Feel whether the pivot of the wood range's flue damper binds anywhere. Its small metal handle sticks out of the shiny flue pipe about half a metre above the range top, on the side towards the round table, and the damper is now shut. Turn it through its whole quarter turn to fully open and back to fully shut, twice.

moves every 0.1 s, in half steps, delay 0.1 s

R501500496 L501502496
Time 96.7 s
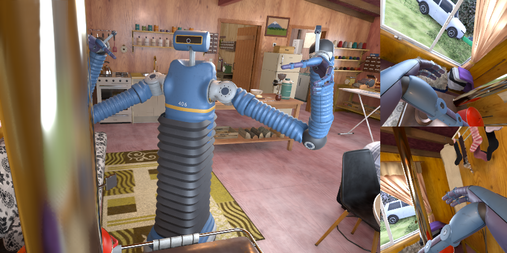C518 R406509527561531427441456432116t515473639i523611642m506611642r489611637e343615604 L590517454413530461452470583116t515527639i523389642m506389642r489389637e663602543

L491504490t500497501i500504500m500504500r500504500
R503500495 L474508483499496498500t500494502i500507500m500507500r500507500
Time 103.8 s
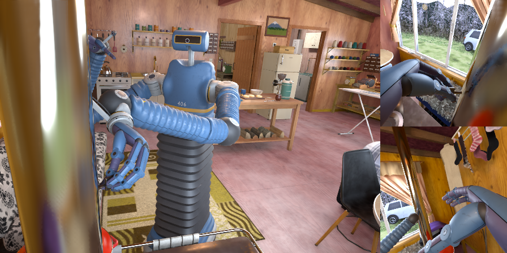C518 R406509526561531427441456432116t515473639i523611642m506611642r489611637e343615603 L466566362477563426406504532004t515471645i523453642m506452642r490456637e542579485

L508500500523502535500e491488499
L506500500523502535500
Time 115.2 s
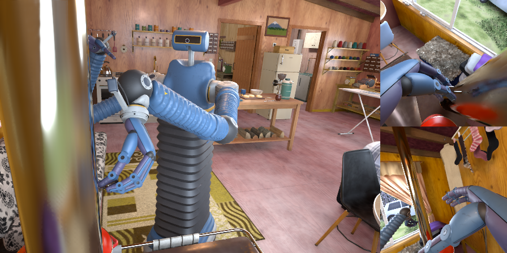C518 R406509526561531427441456432116t515473639i523611642m506611642r489611637e343615603 L465568362454567442411464529004t516471644i522451643m506454642r490457637e541577485

L504492501477498467500
L504492501475498468500
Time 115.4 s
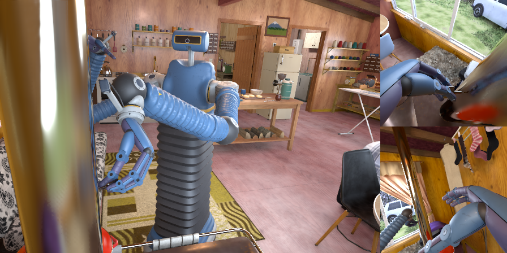C518 R406509526561531427441456432116t515473639i523611642m506611642r489611637e343615603 L465568362461567437408477532004t516471644i522451643m506454642r490457637e542578485

L504490501475500466500t501476498m500509495r500501500
L504490501477500465500
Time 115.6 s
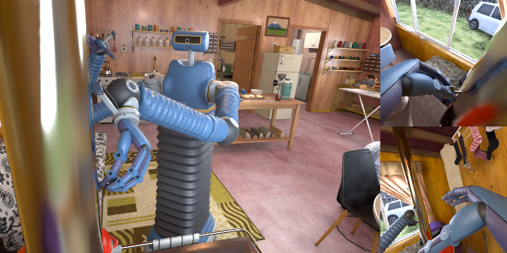C518 R406509526561531427441456432116t515473639i523611642m506611642r489611637e343615603 L465567362469565431406490533004t515471644i522451643m506454642r490457637e543579485

L503492501477498467500e500492500
L503492501477498467500
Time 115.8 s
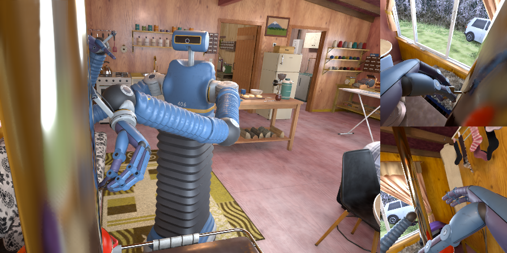C518 R406509526561531427441456432116t515473639i523611642m506611642r489611637e343615603 L465567362477563426406505534004t515471644i522452642m506454642r490458637e544579485

L503492501475498468500
L503492501475500468500
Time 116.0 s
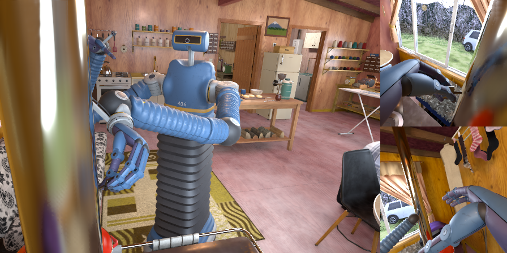C518 R406509526561531427441456432116t515473639i523611642m506611642r489611637e343615603 L465567362484559421407518532004t515471644i522452642m507454642r490458638e544579484

L503492501477500467500
L503492501480498470500
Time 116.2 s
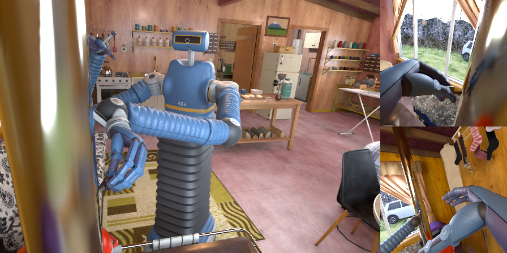C518 R406509526561531427441456432116t515473639i523611642m506611642r489611637e343615603 L466566362490554416410531531004t515471644i522452642m507454642r490458638e545580484

L503492501483498478500
L504492501490500488500
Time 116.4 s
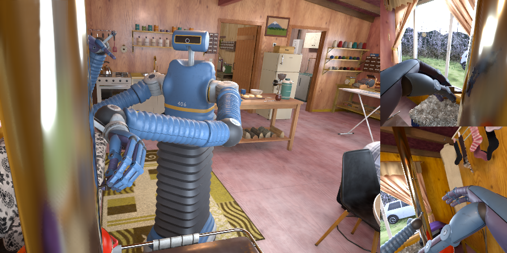C518 R406509526561531427441456432116t515473639i523611642m506611642r489611637e343615603 L466566362495550414413540529004t515471644i522452642m507454642r490458638e545580484

hold
hold
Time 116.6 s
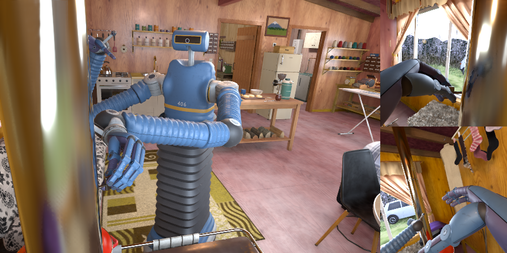C518 R406509526561531427441456432116t515473639i523611642m506611642r489611637e343615603 L466566362497547412415545527004t515472644i522452642m506455642r490458637e546580484

L503496501500500500500
hold
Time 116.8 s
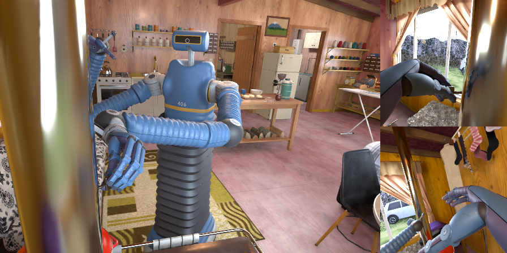C518 R406509526561531427441456432116t515473639i523611642m506611642r489611637e343615603 L466566362496548412415545528004t515471644i522452642m506454642r490458637e546580484

hold
hold
